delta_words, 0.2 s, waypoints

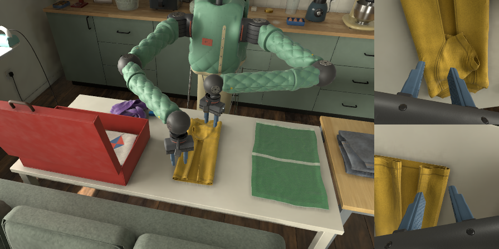R -28 848 790, 0 100 0, -98 0 -22, 39. L 118 826 1022, 0 100 0, -81 0 59, 38. Base. Camera 1739, 0 64 77, 100 -1 0

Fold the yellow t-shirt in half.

R left 9 away 3 ccw 16 L right 38 near 59 cw 16 B500500500
